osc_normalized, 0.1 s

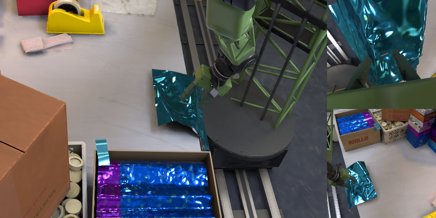R 562 3 767, 30 -30 -90, 63 -65 43, 60. Base. Camera 1455 486 1821, -56 -37 -74, -65 75 13

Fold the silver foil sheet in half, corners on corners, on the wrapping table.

[0.012, 0.037, 0.019, 0.000, -0.010, -0.014, -0.93, 0.000, 0.000, 0.000]
